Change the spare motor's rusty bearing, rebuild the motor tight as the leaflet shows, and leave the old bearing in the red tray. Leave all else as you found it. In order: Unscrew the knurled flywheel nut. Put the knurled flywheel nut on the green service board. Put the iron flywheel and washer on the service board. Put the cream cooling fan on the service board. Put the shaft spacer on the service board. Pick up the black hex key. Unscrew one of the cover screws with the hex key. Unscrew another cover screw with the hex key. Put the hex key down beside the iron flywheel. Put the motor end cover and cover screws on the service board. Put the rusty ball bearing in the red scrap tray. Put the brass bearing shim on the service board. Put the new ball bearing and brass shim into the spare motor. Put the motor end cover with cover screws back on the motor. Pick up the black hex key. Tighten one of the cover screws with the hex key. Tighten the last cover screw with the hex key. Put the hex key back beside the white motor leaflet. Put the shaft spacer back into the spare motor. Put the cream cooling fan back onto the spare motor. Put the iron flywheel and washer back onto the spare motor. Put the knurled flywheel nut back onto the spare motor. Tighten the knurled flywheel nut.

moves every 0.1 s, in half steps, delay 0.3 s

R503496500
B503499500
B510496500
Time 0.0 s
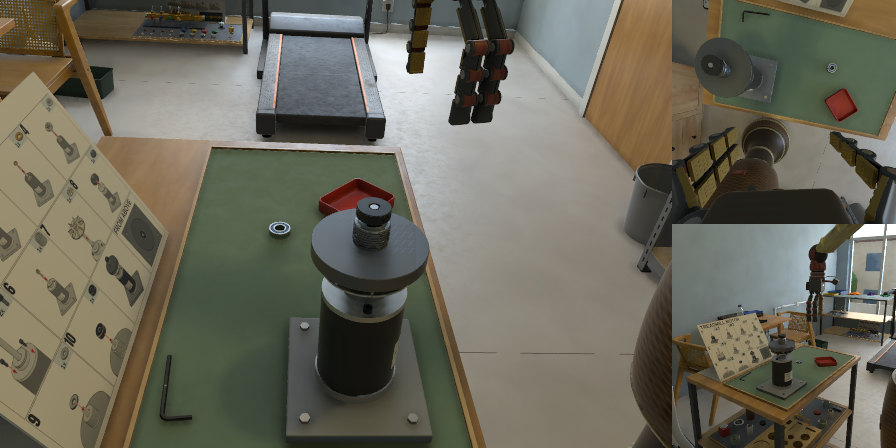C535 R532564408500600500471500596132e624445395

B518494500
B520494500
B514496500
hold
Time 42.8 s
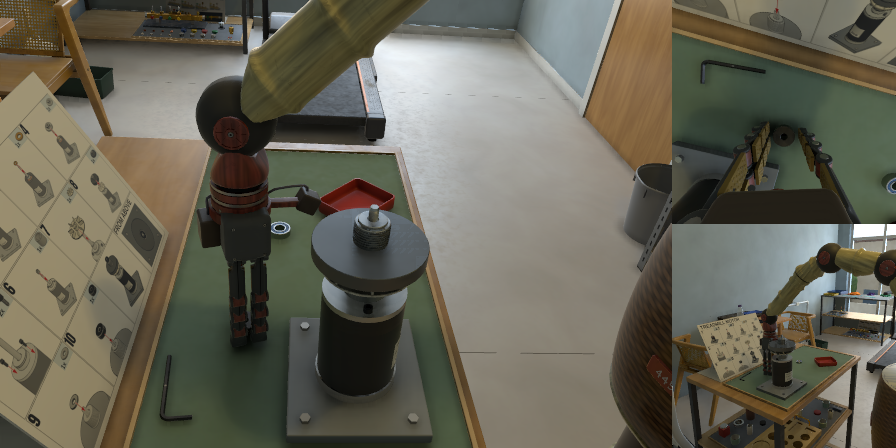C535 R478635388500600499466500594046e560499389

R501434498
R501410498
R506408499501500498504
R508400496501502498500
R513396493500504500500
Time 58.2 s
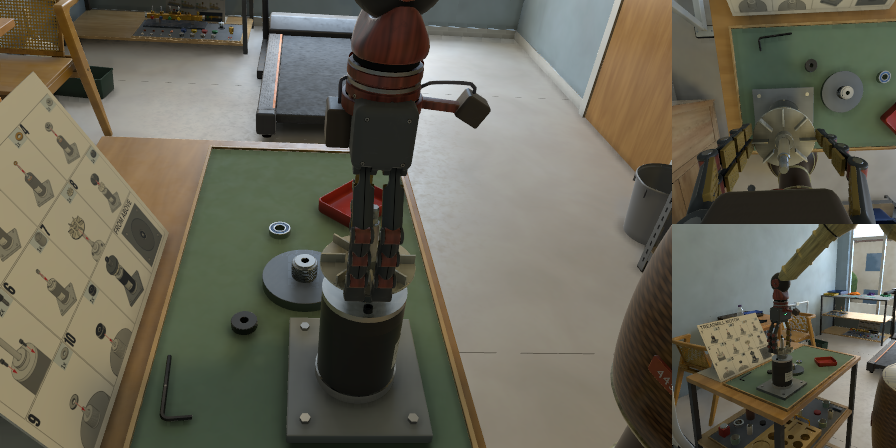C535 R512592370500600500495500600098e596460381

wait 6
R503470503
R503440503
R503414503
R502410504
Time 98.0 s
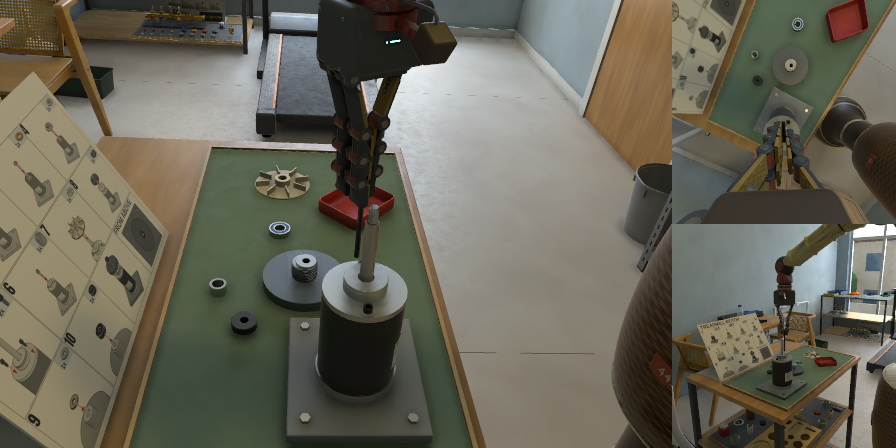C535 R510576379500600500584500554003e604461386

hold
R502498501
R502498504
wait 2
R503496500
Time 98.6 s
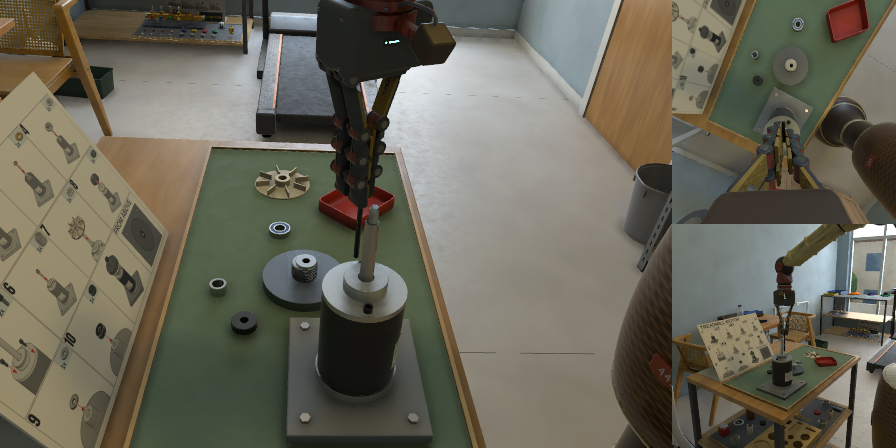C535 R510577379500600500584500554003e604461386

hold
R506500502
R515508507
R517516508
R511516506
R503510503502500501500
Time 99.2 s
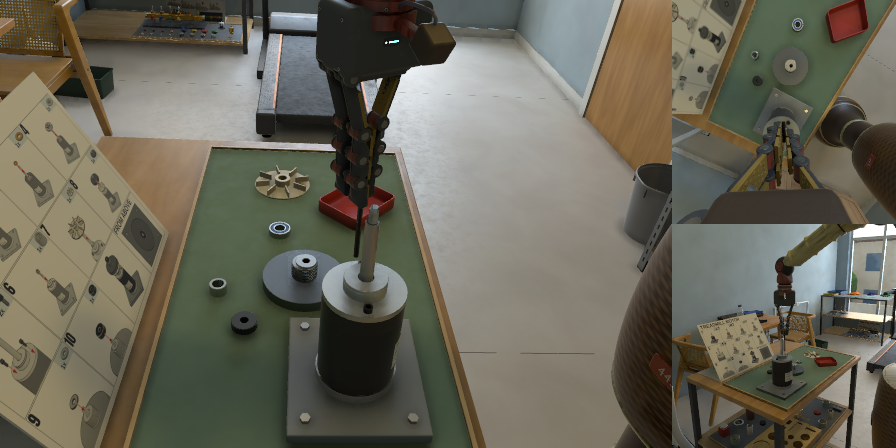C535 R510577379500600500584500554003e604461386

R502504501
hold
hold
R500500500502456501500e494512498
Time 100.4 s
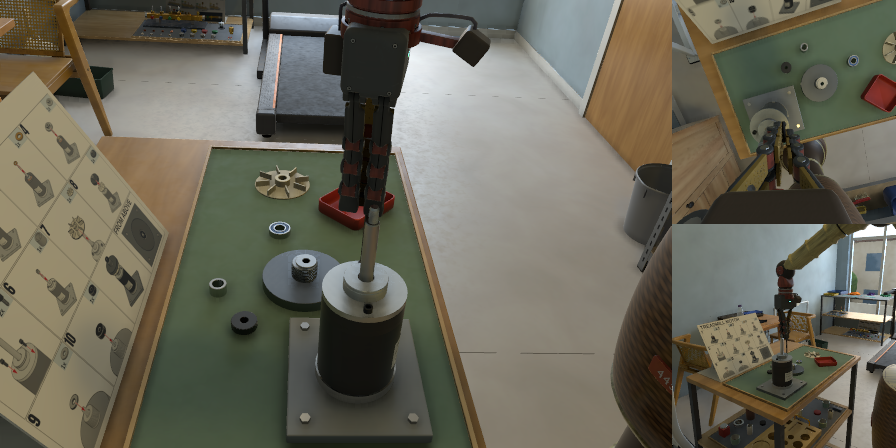C535 R511580379500600500509500600003e604463385

R502486501500512500500
R501486506499568502500
R502490507499604502500
R504496508500620500500
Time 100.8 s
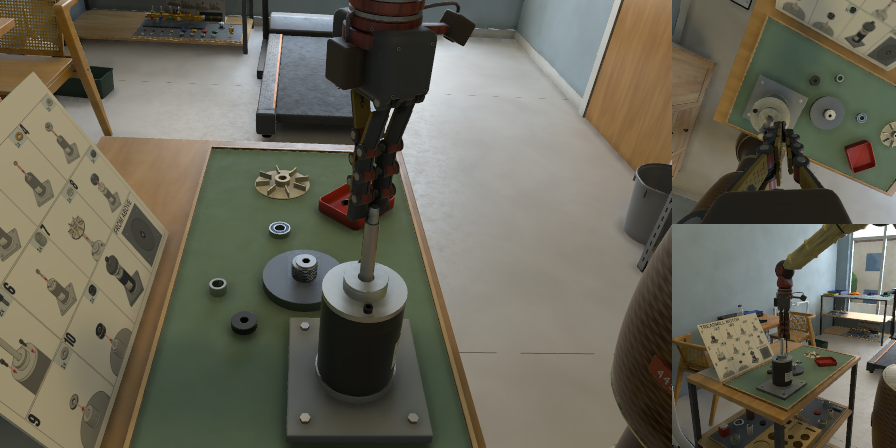C535 R511580378500600500449500586004e605462385

R501496508500622500500
R504498508500620500500
R507498508499620502500
R509496508499622502500
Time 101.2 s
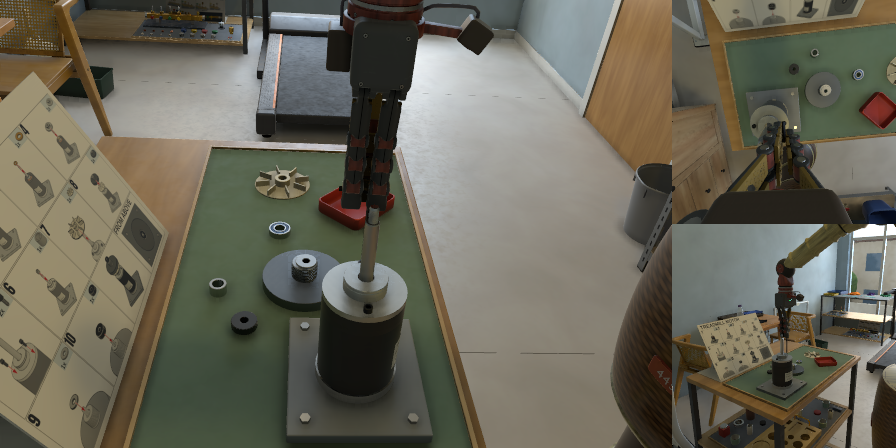C535 R511579379500600500513500599003e605462385

R511496506499622502500
R510496503500622500500
R509496502500622500500
R508496499500622500500
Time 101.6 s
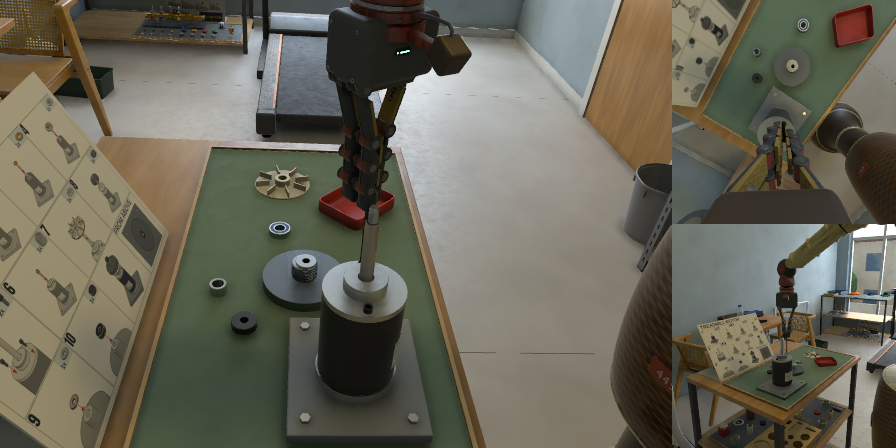C535 R512579380500600500585500552003e606461386

R510496498499622502500
R511496496499622502500
R509498495499610502500
R504504498500554500500
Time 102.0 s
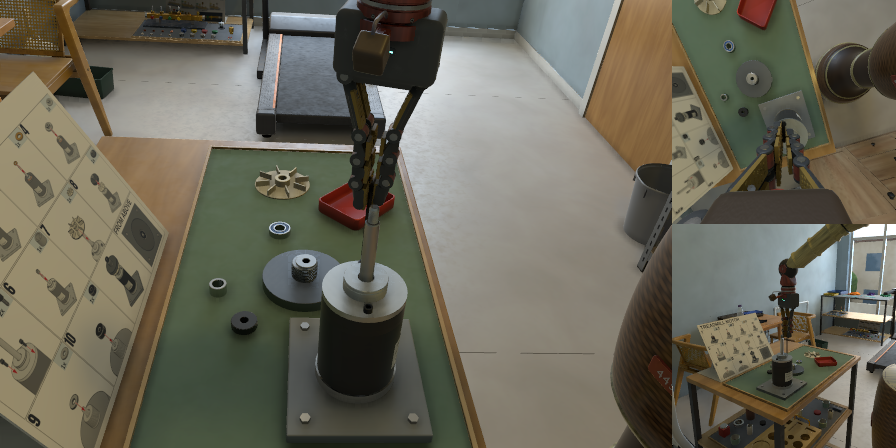C535 R513579381500600500594500466003e607460386

R502510501500498500500
R500508503498482499500
hold
hold
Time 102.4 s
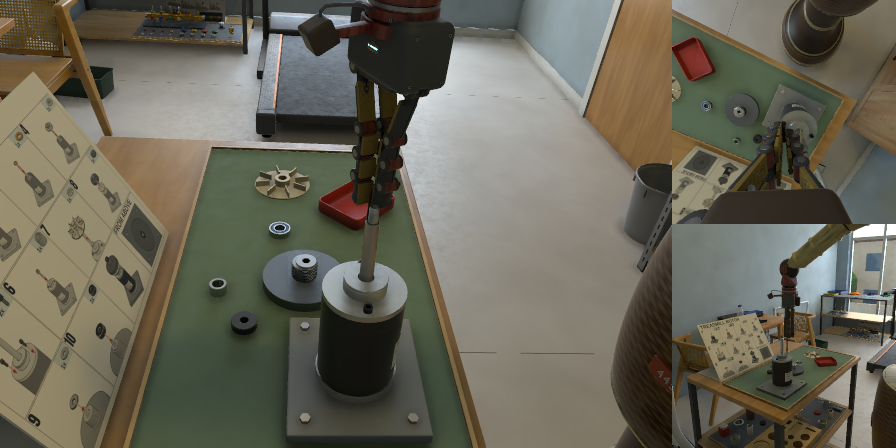C535 R515579380499600500550501413003e608460386

hold
R500500503502450501500
R496500505502400501500
R495500503503378500500
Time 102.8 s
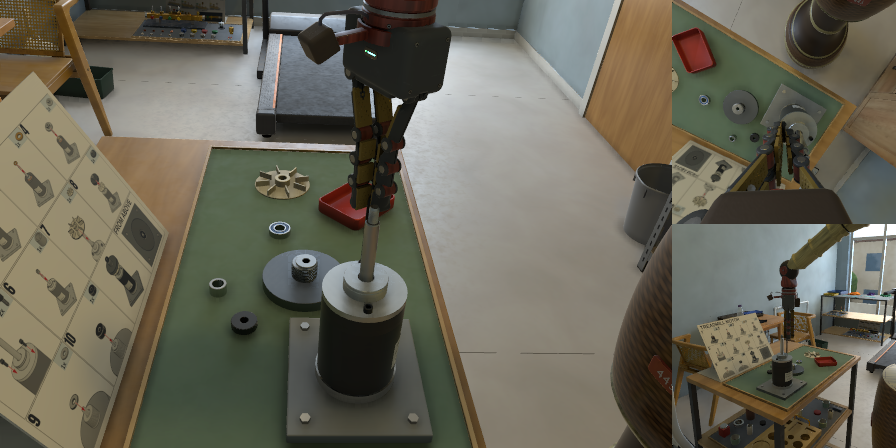C535 R514580380500600499557500418003e607460386

R495500503501376498500
R494500501500376500500
R494500501500378500500
R494500498502376501500
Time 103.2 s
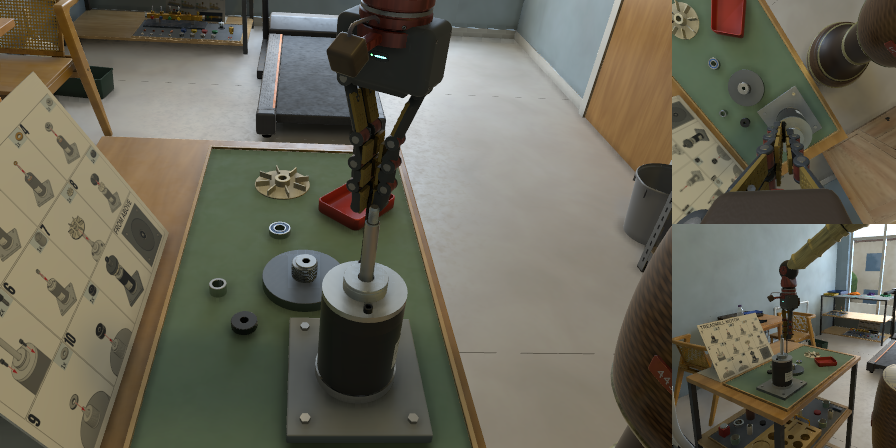C535 R514580380500600500587500451003e606460386

R495500496500376500500
R497500495500376500500
R498500493499376502500
R501500493499376502500
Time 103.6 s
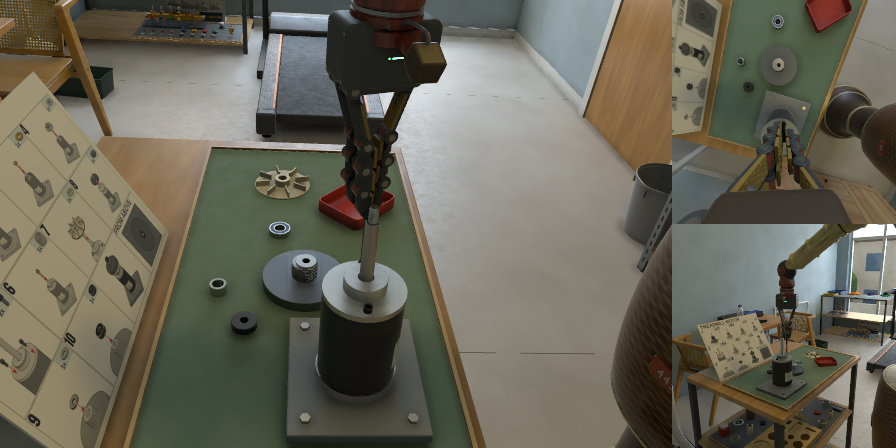C535 R512580380500600500593500538003e604461386

R502500491502376501500
R503500493502376501500
R503498493500388500500
R503492497500444500500
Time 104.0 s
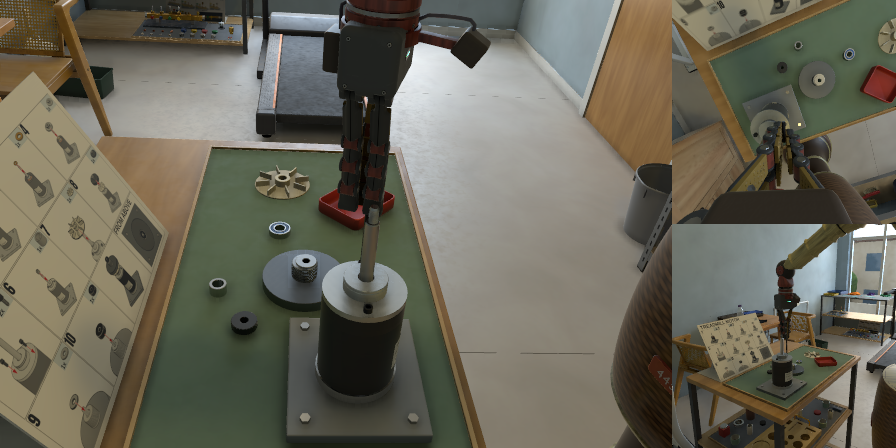C535 R511580379500600500517500599003e604461386

R502486501499510502500
R501486506499568502500
R501490508499604502500
R502496507500618500500
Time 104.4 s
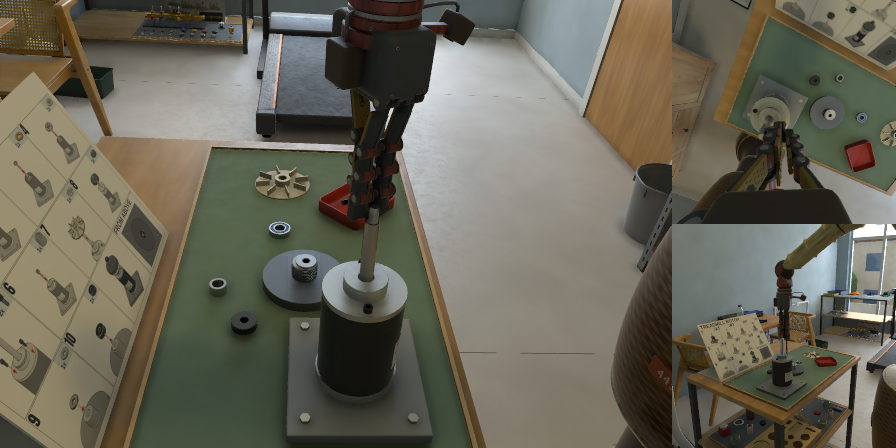C535 R511580377500600501449500586004e604461385

R502498507500620500500
R504498508500622500500
R507498508499622502500
R509496508499622502500
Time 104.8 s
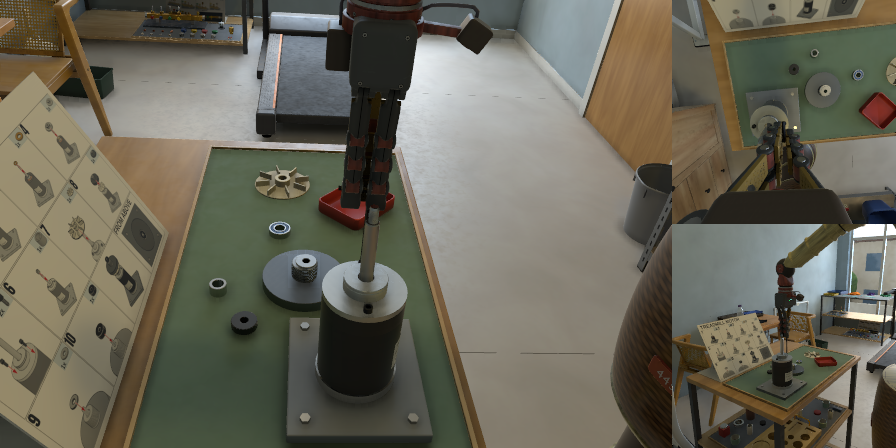C535 R511578379500600500501500600003e604460385

R511496506499622502500
R510496503500622500500
R512496502498622499500
R510496500498622499500
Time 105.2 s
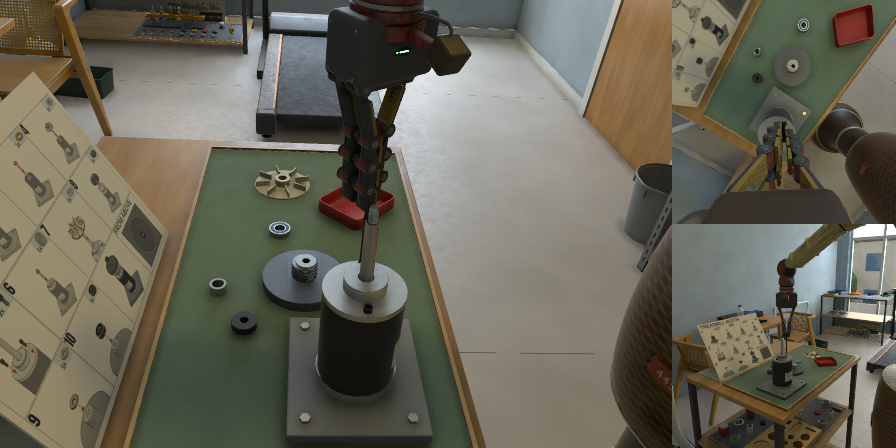C535 R512579380500600500585500552003e605459386

R510496498500622500500
R508496496500620500500
R508498496499610502500
R507504498500556500500
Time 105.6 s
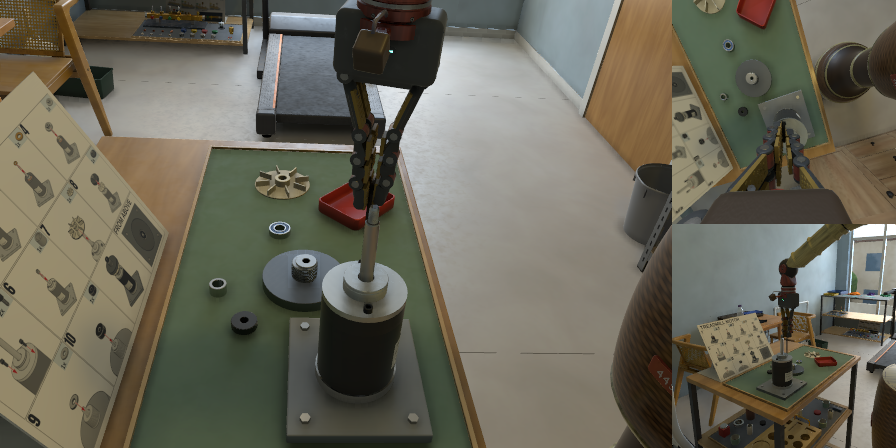C535 R513579381500600500594500466003e606459386

R503510500500490500500
R497508503500432500500
R495506506500396500500
R493506505500380500500
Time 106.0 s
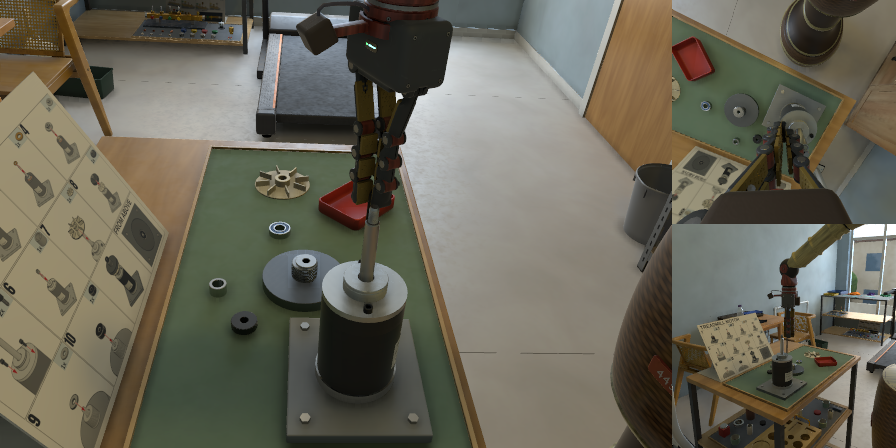C535 R515579380500600500550500413003e607458386

R493506502502376501500
R494504501502376501500
R496504499500376500500
R496504499500376500500
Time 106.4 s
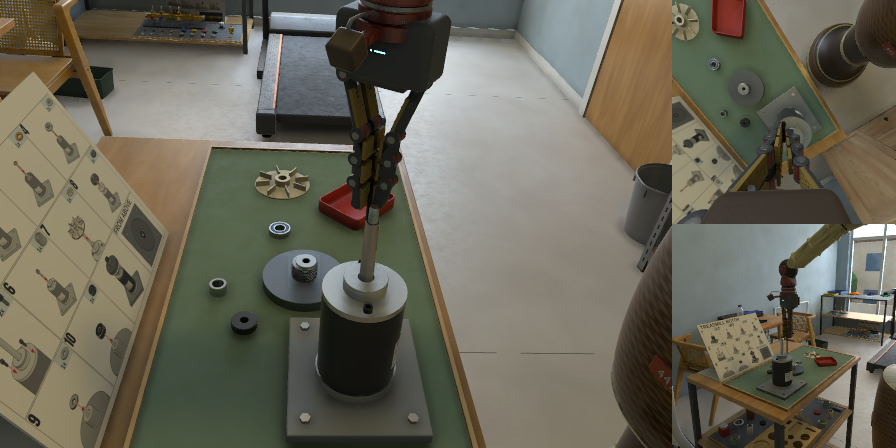C535 R514579381500600500587500451003e605459386

R495504496500376500500
R497504495500376500500
R498504493502376501500
R501504493499376502500
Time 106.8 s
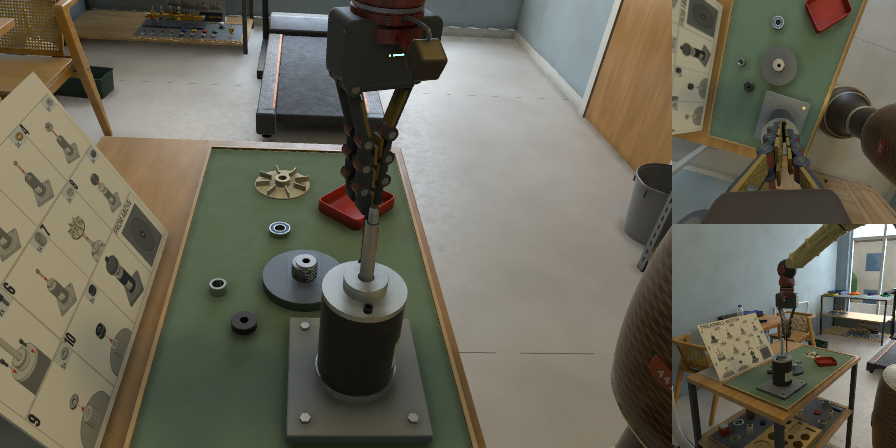C535 R512579380500600500588500548003e604459386

R503504493499376502500
R503504493499376502500
R505504494502386501500
R504498495500442500500
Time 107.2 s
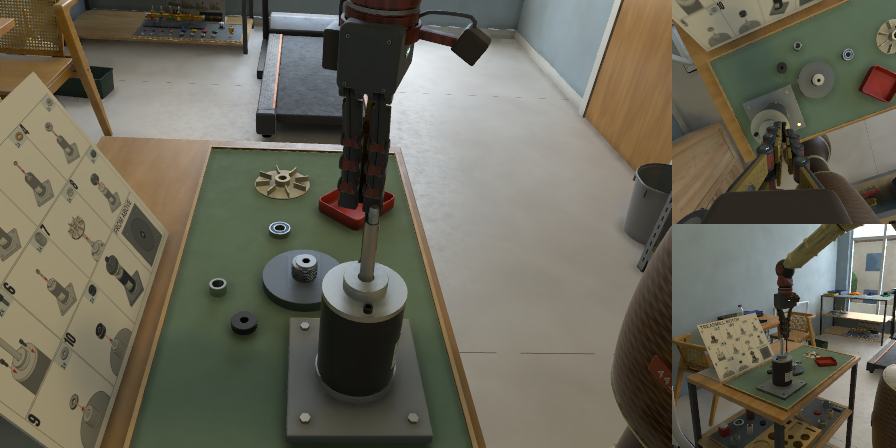C535 R511579379500600500517500599003e603459385

R502492501500510500500
R501490506499568502500
R501492508499602502500
R504494508499618502500
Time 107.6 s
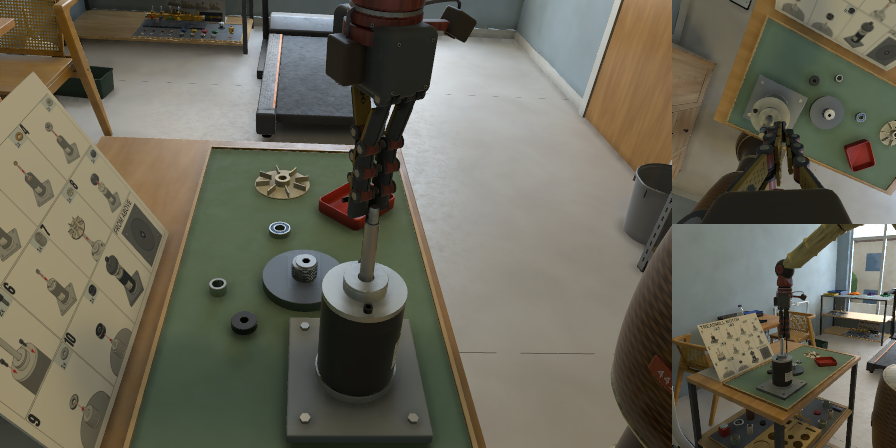C535 R511579377500600500449500586003e603459385

R504496508500622500500
R504496508500622500500
R504498508497622500500
R508496506499622502500
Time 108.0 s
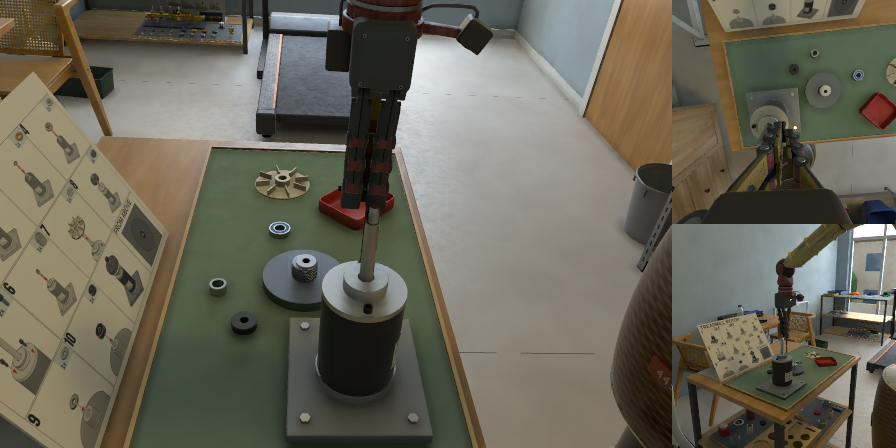C535 R511579379500600500512500599003e604459385

R511496506500620500500
R510496503500620500500
R512498502500622500500
R510496500499622502500
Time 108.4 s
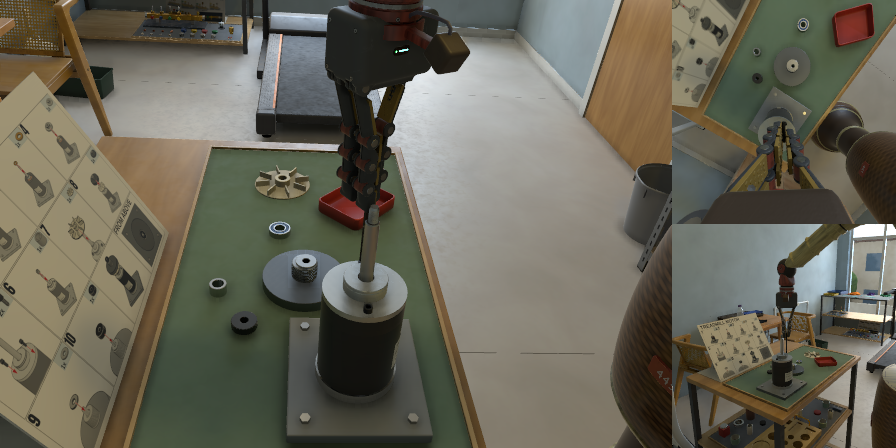C535 R512579380500600500585500552003e604458386

R510496498499622502500
R508496496500622500500
R509500495500610500500
R505504497500556500500
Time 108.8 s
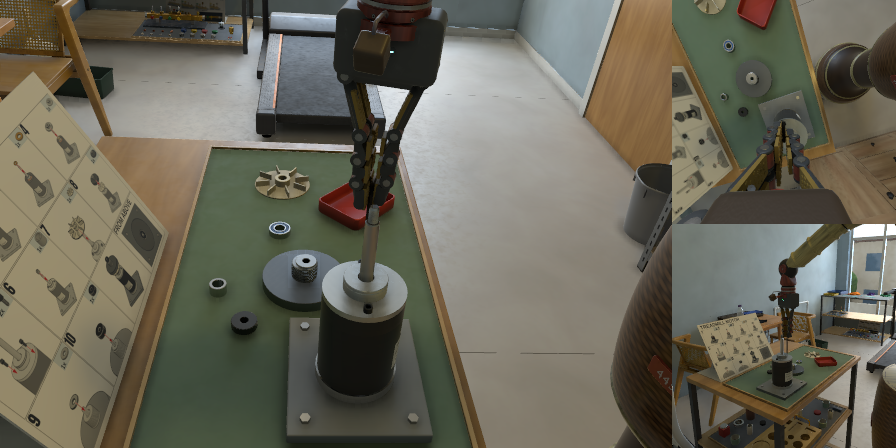C535 R513579381500600500597500477003e606457386

R503508500500498500500
R500506503500482500500
hold
hold
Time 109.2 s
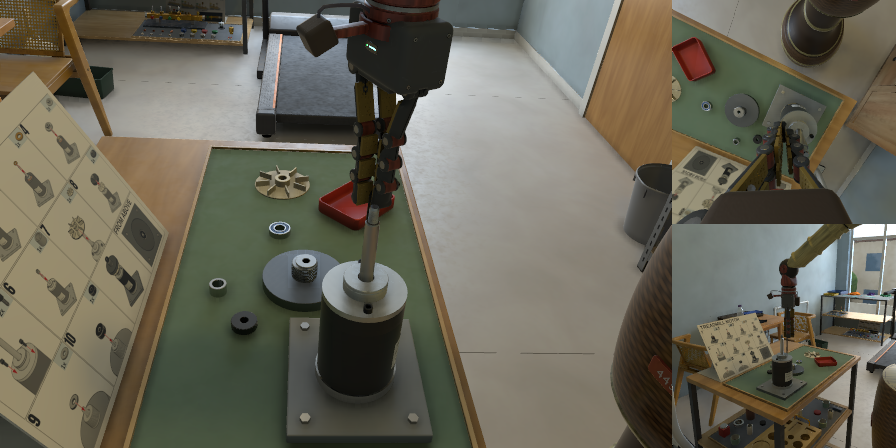C535 R515579380500600500550501413003e606457386

hold
R504496501
R503488503500494500500
R500486503500470500500
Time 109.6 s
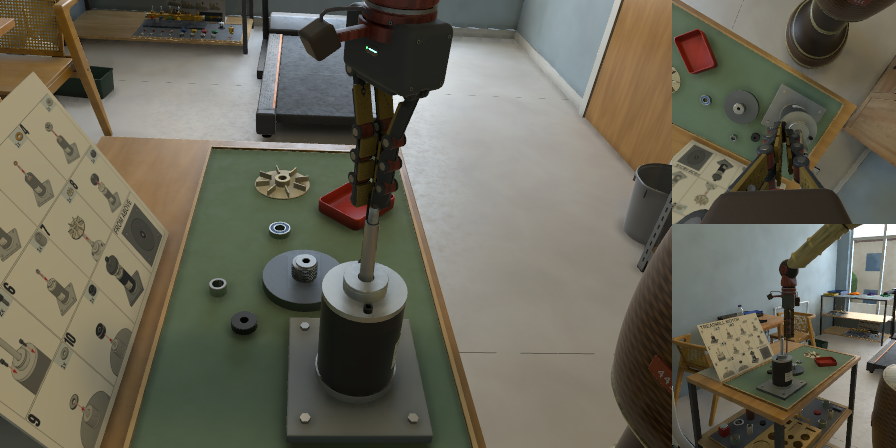C535 R514579380500600500556500417003e606457386

R500490503500444500500
R500496503500432500500
R499498504500434500500
R497500503500460500500
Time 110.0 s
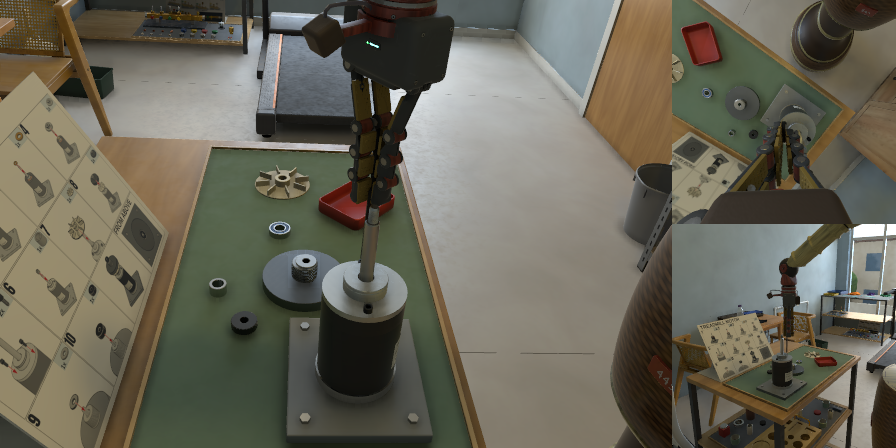C535 R514578380500600500568500427003e606457386

R502504501500486500500
R503504500
hold
hold
